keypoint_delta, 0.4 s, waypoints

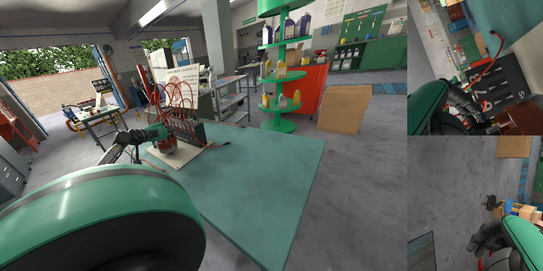R 488 94 -220, 54 70 -47, 36 31 88, 24, tips 15 28 124, 23 66 125, 7 66 125, -10 40 66, -21 39 60. L -247 283 618, -2 36 93, -100 1 -3, 7, tips 15 -35 124, 24 -56 125, 6 -58 125, -10 -43 56, -22 -42 51. Base. Head 59 22. Camera 1238, -9 47 88, 98 19 0

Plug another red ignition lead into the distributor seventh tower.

R500500501498498495501501503t501501500r500500500l500500500 L497506504511510496496509496t504469486i497515493m499516492r500500500l500500500 B500500500
